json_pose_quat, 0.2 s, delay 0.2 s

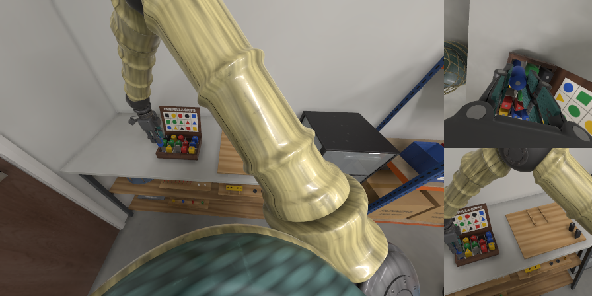R 796 42 138, 7 -4 -100, 88 -47 8, 30. Base. Head -24 46. Camera 124 -33 661, 64 -28 -72, -41 -91 0
{"arm": {"position": [0.796, 0.042, 0.138], "rotation": [0.035, 0.857, 0.514, 0.019], "gripper": 0.030}, "base": [0.000, 0.000, 0.000], "head": [-0.418, 0.799]}

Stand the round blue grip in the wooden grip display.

{"arm": {"position": [0.798, 0.044, 0.133], "rotation": [0.034, 0.857, 0.514, 0.021], "gripper": 0.000}}
